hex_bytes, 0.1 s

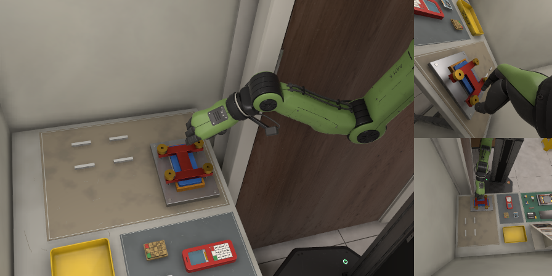R 68 804 712, -21 90 38, -88 -1 -47, 20, tips 15 22 125, 15 72 126, 6 43 74, -10 40 66. Base. Camera 1706, 8 74 66, 99 -11 0

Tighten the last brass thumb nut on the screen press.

81B7F085A7F47EF801CDC800800800800800800800800800800800800800800800
